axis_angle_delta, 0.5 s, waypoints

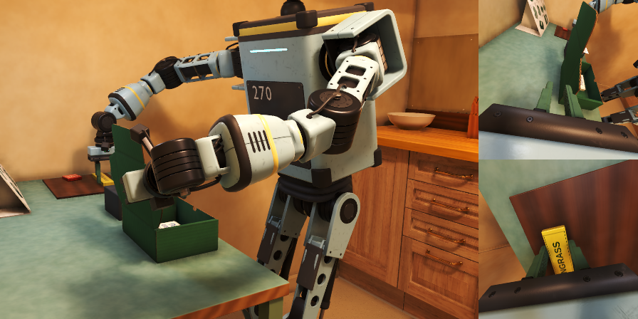R 421 -548 825, 0 0 -100, 100 -2 0, 40. L 566 231 978, -6 -90 -43, -100 2 9, 22. Base. Camera 849 1014 1205, -53 -83 -19, -84 54 2

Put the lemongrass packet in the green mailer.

right position: 0.0 0.0 1.3; gripper: 3.2
left position: 0.0 0.0 0.0; rotation: 0.04 -0.43 0.90 0.1
base: 0.0 0.0 0.0
